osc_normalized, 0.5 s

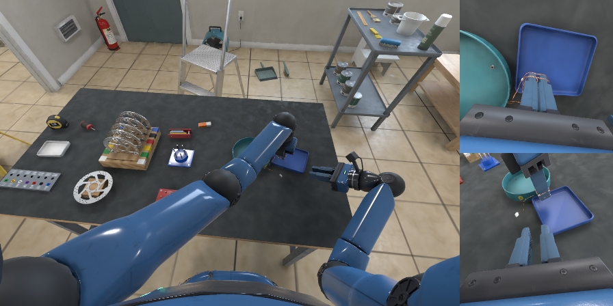R 508 -302 880, 47 71 -52, 83 -56 0, 18. L 610 -199 844, 14 -18 -97, -40 -91 12, 5. Base. Camera 104 2 1541, 59 2 -81, 4 -100 0

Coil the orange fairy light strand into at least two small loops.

[0.005, 0.007, 0.052, 0.226, -0.158, 0.000, 0.62, 0.003, -0.001, 0.001, 0.000, 0.000, 0.000, 0.81, 0.000, 0.000, 0.000]
